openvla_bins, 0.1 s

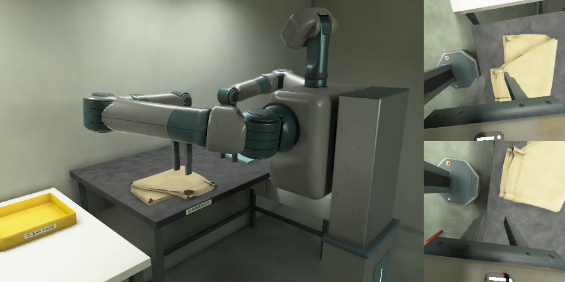R 70 68 1411, 2 96 27, -70 -18 69, 58. L -112 108 1280, 2 96 27, -70 -18 69, 57. Base. Camera 1432, -2 -96 -27

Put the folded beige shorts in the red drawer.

128 128 128 128 128 128 116 128 128 128 128 128 128 114 136 143 128
